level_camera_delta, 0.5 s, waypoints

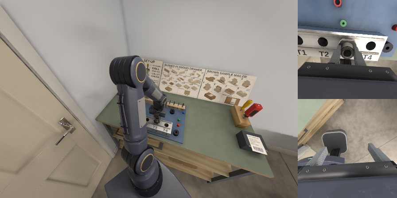R 503 401 -57, 0 100 0, 59 0 -80, 110. L 61 634 421, 0 100 0, 95 0 -32, 32. Base. Head 54 45. Camera 1597, 0 71 71, 100 0 0

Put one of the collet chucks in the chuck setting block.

R500500500500500500500 L499503499500500500469 B500500500 E499500
